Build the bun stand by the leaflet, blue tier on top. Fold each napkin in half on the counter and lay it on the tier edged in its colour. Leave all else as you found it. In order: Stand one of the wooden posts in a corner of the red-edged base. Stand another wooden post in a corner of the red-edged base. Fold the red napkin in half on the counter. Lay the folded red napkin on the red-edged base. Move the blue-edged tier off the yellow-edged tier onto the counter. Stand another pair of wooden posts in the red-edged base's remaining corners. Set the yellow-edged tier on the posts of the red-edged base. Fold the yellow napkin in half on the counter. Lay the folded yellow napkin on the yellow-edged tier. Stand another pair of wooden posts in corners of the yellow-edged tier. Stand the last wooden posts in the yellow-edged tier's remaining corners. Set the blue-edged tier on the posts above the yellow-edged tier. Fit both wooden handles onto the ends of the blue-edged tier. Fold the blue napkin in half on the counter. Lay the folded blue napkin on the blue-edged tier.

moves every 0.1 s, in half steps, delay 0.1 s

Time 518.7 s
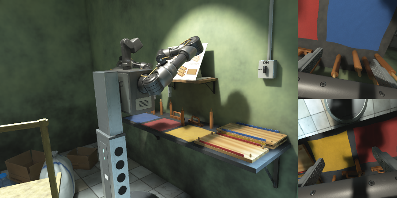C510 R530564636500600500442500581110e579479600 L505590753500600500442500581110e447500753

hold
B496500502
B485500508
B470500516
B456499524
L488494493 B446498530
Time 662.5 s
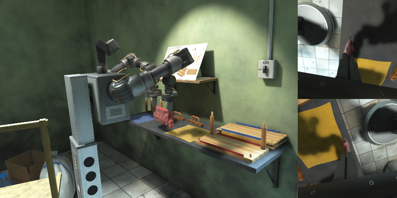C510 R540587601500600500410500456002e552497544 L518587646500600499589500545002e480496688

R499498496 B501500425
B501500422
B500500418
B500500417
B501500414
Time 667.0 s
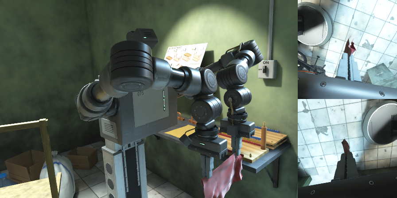C510 R552587398500600500432500573002e503497368 L588587432500600500569500427002e621496479

B557499502
B552499502
B546499502
B540499502
B531499502
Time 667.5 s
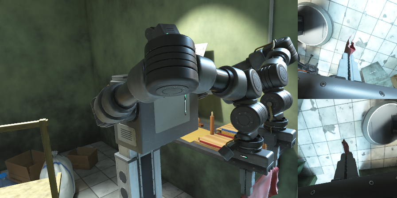C510 R571587378500600500432500573002e521497349 L608587412499600500568501427002e639496460

B523499502
B515500502
B508499501
B502499502
B499499507
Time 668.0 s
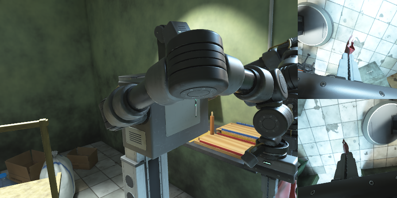C510 R578587371500600500432500573002e528497344 L614587406499600500569501428002e644496456

B499499514
B500499522
B500499530
R502500501 B500499537
L501500504 B500499544
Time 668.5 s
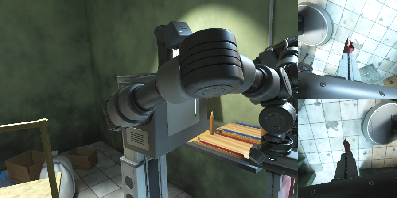C510 R588587378500600500425500566002e539497346 L620587416500600500575500434002e645496468

B500499550
B500499557
R501500502 B500499562
R502500501 B501499568
R501500502500498500500 L501500502 B501499572
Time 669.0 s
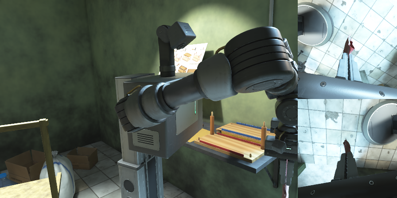C510 R604587394500600500414500551002e567497354 L629587437500600500586500450002e644496496

B500499575
B500499579
R499498502 L499498502 B501499581
B501499584
B501499584
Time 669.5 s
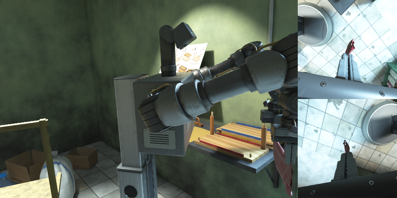C510 R624587423500600500403500523002e599497375 L635587472500600500597500476002e632496533

B501499586
B501499587
B501499585
B501499585
B501499583
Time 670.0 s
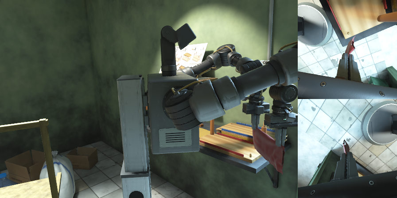C510 R634587460500600500400500492002e626497406 L630587510500600500600500508002e607496567

B501499579
B501499576
B501499572
B501499569
B501499563
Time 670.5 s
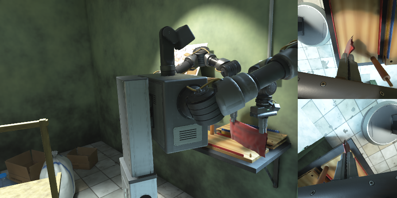C510 R633587495500600500407500464002e640497440 L615587541500600500593500536002e578496589

L499500498 B501499558
B501499553
R501500498 B501498547
B501498539
L501500498 B502498533
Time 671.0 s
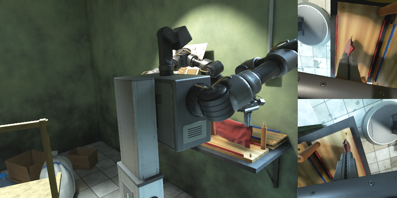C510 R627587518500600500416500446002e645497464 L600587560500600500584500554002e556496599

B502498526
R501500498 B501498519
B500498511
R499498496500502500500 L499498498
L501498498
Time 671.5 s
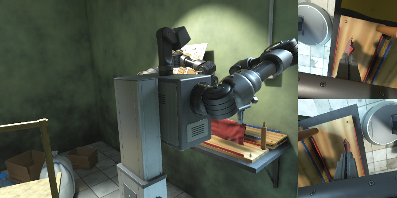C510 R624587526500600500420500440002e645497472 L594587566500600499580500560002e548496601

hold
hold
hold
hold
hold
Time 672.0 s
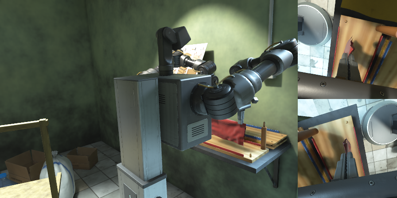C510 R624587525500600500419500441002e645497471 L594587566500600500580500560002e549496601

hold
hold
B500500500
hold
hold
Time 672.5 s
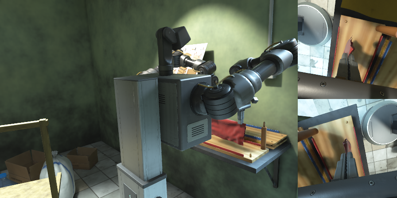C510 R624587525500600500419500441002e645497471 L594587565500600500580500560002e549496601

hold
hold
hold
hold
hold
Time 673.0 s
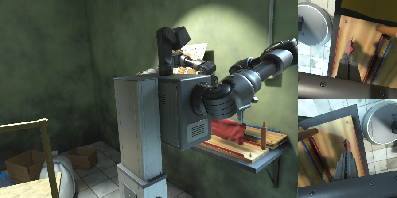C510 R624587525500600500419500441002e645497472 L594587565500600500580500560002e549496601

hold
hold
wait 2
R501500502 L501500502
R508500506 L508500506
R518502514 L518502514
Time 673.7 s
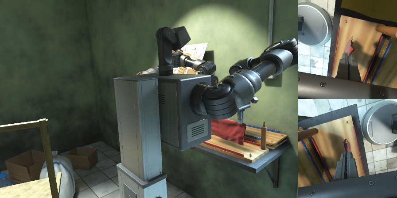C510 R624587526500600500419500441002e645497472 L595587566500600500580500559002e549496601

R532504524500498500500 L529504523500498500500
R542506532 L538506531
R547506537500498500500 L543506534
R547506537500498500500 L544504533502498499500
R546504537 L543504534
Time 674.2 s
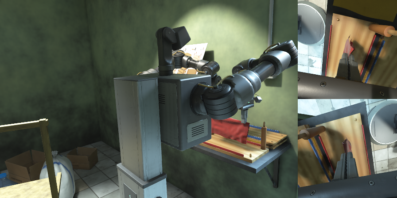C510 R633588533499600500420499440002e644500476 L603588572499600499580501560002e552498599

R545504535501498498500 L541504534
R538506531 L537506529499498498500
R532510524500498500500 L532508524
R522512519500498500500 L521512517
R516512512 L516514512
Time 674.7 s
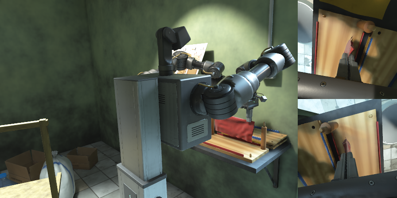C510 R643590540499600500421499438002e642503482 L612590580500600499579500562002e556501597

R513514509 L513514509
R513514509 L513514509
R510514508 L510514508
R505514505 L505514505
R501516502 L501516502
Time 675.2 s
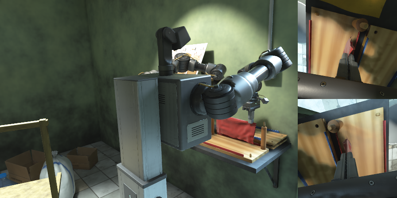C510 R646594543500600500421500438002e642505484 L616594582500600500579500561002e558504596

R498516499 L498516499e504506499
R497516497e500504500 L497516497e504502499
R497516497 L496514495
R495516495502500499500 L494516493502500499500
R490518492501500498500 L490518492501500498500
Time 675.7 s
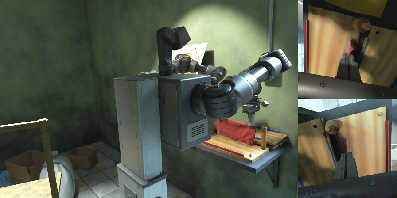C510 R646598543500600500421500438002e642507484 L615598582500600500579500561002e559506596

R487520489503500495500 L487520491503500497500
R482520488505500495500 L485520490505500495500
R482520488505500495500 L482522486505500495500
R484520486505500495500 L482522486503500495500
R484522486505500495500 L484522486503500495500
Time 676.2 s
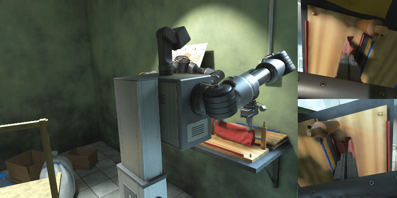C510 R642603540504600503421505438002e645510481 L611603579504600503579495561002e557508599

R484522486 L484520488505500495500
R482522486503500495500 L484520486505500495500
R484520486505500495500 L484520486505500495500
R482520488505500495500 L482522486505500495500
R484522488505500495500 L482522486505500495500
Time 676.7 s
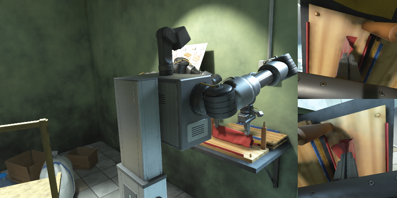C510 R638609536509599507422511439002e647513479 L607609576509599507578489561002e556511601

R482522486505500495500 L484522486505500495500
R484522486505500495500 L484520488503500495500
R484520488505500495500 L484520488504500493500
R486518487505500495500 L484518488504500493500
R487516489504500493500e499506504 L484516488506500492500
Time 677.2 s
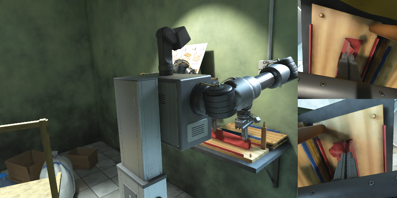C510 R634614533514598511422518439002e648516478 L603614572514598511578482561002e557515602

R487516489506500492500e496502507 L487514491506500492500
R487516491506500492500e496502507 L489516491506500492500
R487514491506500492500e499510504 L487516491506500492500
R487514491506500492500e501512504 L487514491506500492500
R487514489506500492500 L487514491506500492500
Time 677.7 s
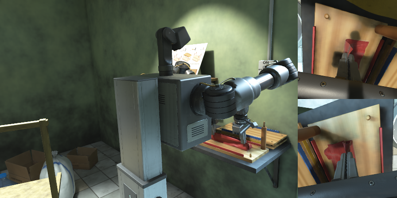C510 R631618531520597516424526441002e648518480 L600618570521597516576474559002e558517601

R489514489506500492500 L489514491507500494500
R489514491506500492500 L487516491507500494500
R487514491506500492500 L487514491506500492500
R487514491506500492500 L487514491506500492500
R487514491504500493500 L489512491506500492500
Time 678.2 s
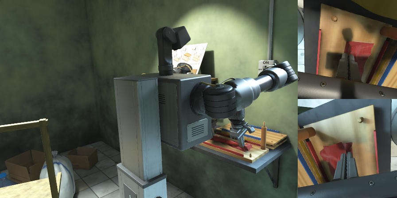C510 R628622528527594521426534442002e647521482 L597622568527594521574466558002e561520598

R489512491505500495500 L491512490504500493500e516504481
R492510492503500495500 L492510492505500495500e514504484
R492508492503500495500 L492508492503500497500
R490508494503500495500 L490508492503500497500
R490508494503500497500 L490508494503500495500
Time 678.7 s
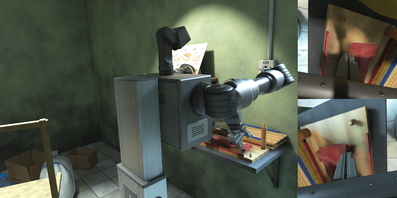C510 R625625526532592525428540444002e645524486 L594625565532592525572460556002e564522595

R495506495503500497500 L493506496
R496504495501500498500 L495504495501500498500
R497502497 L498502499502500499500
hold
L500500500
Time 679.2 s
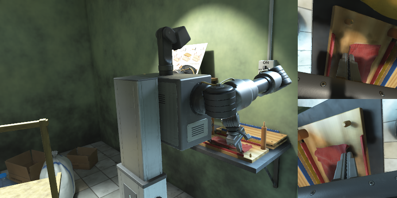C510 R624626525533591526429542444002e644525487 L593626565533591526572458556002e566523593

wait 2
R500500500
R500500500500500500511 L500500500500500500511
R498498499 L498498499
R497496497500500500515 L497496497500500500515
hold
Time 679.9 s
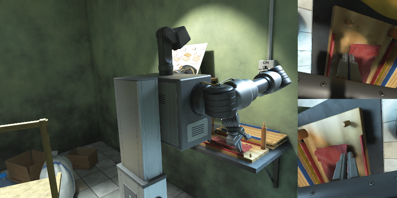C510 R624626525533591526429542444017e644524487 L593626564533591526572458556014e566523593

R498498499 L498498499
hold
R500500500500500500503 L498500501500500500503
R500500500
R499498498500500500504 L499498498500500500504
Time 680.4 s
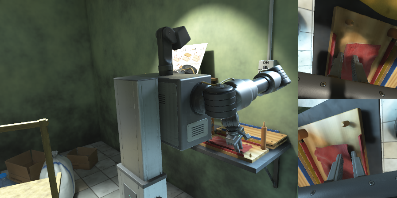C510 R623625525533591526429542444020e644524487 L593625564533591526572458556020e566523593

R498498499 L499498498
hold
hold
hold
hold
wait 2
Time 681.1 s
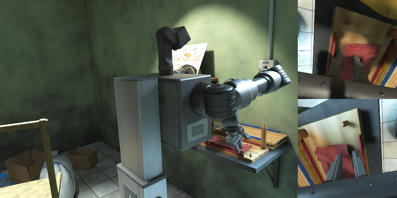C510 R623625525533591526429542444024e644524487 L593625564533591526572458556024e566523593

L498500501
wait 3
R497492497 L495490497
R495482495 L493482496
R492478494 L492478494
R492478494 L492478494
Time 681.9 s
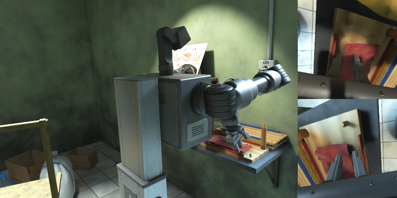C510 R623623524533591526429542444024e643522488 L591623564533591526572458556024e566520592

R492480494 L492480494
R492480494 L492482494
R495488495 L495488495
L499494498
hold
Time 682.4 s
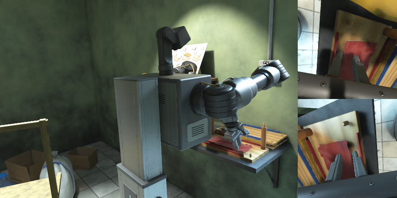C510 R621619523533591526429542444024e643518488 L590619562533591526572458556024e566517591

hold
L500500500
R500498500 L500498500
R504490501497500503500 L502490506497500503500
R509480504494500508503 L503482512494500508500
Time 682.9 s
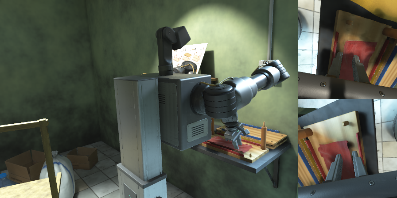C510 R621618523533591525428541444024e643518487 L590618562533591525572459556024e565516592

R516470506489500513500 L507470517489500513500
R521464507486500516500e519462455 L510462522488500518500
R529464515486500518500 L518464528486500518500
R537470521486500518500 L526472534486500518500e461478533
R547482528488500518500 L538482539486500516500e471488524
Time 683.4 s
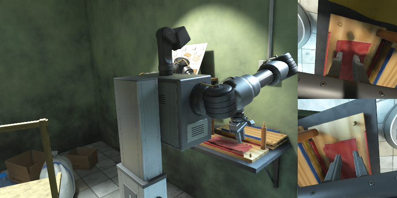C510 R627610526520597515424525440027e648511477 L594610569519597516577475559024e555510602

R555490535490500515500 L548490545487500514500
R560496537490500515500 L551494548487500514500
R558494538489500513500 L551494548487500514500
R558494538489500513500 L550494546489498513500
R556494538489500513500 L550496544489500513500
